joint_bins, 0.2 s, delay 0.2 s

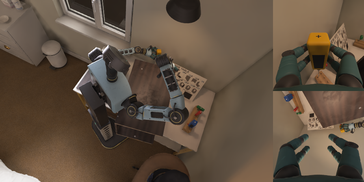R joints 136 49 -85 117 106 -100 -34, 406 -151 1458, 51 0 -86, -22 97 -13, 50, tips 19 -33 131, 19 33 131, -19 34 131, -19 -33 131. L joints 22 28 -28 73 91 -18 29, 665 174 1046, 82 -50 -28, -52 -85 0, 34, tips 19 25 130, 19 -25 130, -19 -25 130, -19 26 131. Torso joints 900. Base. Camera -188 -465 2448, 29 28 -91, 81 -58 8

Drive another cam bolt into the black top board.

127 128 128 127 127 128 127 115 128 128 128 128 128 128 128 128 128 128 128 128 129 127 128 126 129 127 127 44 128 128 128 128 128 128 128 128 128 128 128 128 128 108 124 145
